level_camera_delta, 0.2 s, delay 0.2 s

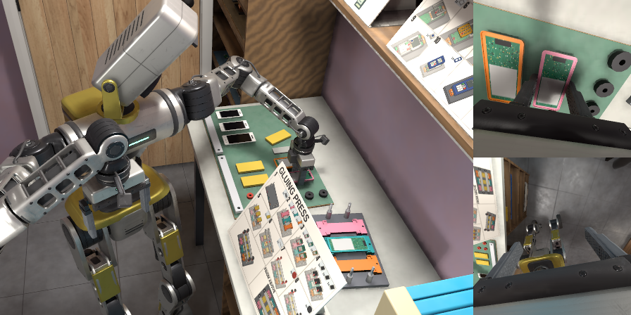R -200 792 698, 0 100 0, -78 0 -62, 110. L 273 1185 1262, 0 100 0, 24 0 -97, 49. Base. Camera 1211, 3 66 75, 100 -5 0

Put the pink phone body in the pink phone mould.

R500500500 L511435479500503500491 B500500500
